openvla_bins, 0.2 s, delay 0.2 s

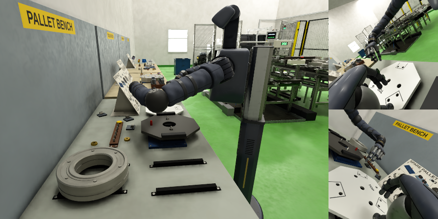R 46 -117 1462, -30 95 -8, -59 -25 -77, 40, tips 15 19 124, 23 75 126, 6 75 125, -10 40 66, -22 40 60. L -50 -35 1217, 26 76 60, -37 65 -66, 40, tips 15 -20 125, 24 -74 125, 6 -75 126, -10 -40 66, -21 -39 60. Base. Camera 463, 0 -95 -32

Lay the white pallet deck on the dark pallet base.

134 131 126 125 126 130 108 128 128 128 128 128 128 128 128 128 128 128 128 128 128 128 121 128 138 140 138 131 105 128 128 128 128 128 128 128 128 128 128 128 128 128 128 128 128 128 128
